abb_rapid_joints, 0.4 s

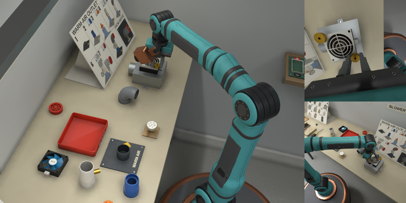R joints 44 -8 107 0 81 -136, 433 -353 111, 0 0 -100, -100 -4 0, 25. Camera 187 1046 1326, 12 -69 -71, -96 -25 8
MoveAbsJ [43.6,-8.1,106.8,0.2,81.0,-135.8], vmax, fine, tool0;
g_MoveTo 24.9;

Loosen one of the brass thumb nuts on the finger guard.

MoveAbsJ [43.6,-8.0,106.8,0.2,81.1,-138.8], vmax, fine, tool0;
g_MoveTo 39.9;
